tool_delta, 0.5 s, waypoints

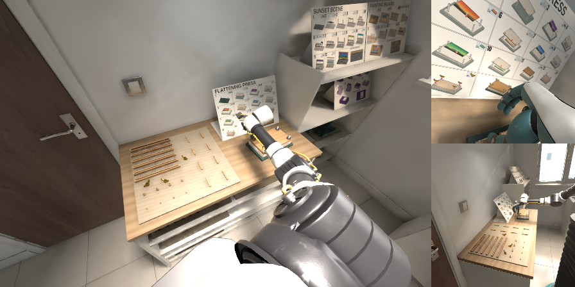R 207 634 692, 0 100 0, 15 0 99, 41, tips 18 16 125, 24 72 125, 7 72 125, -10 40 66, -21 39 59. Base. Head -40 46. Camera 707, 0 72 69, 100 0 0

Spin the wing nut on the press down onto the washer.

R469481501500500500490t497510499i500500500m500500499r500500499l500500500 B500500500
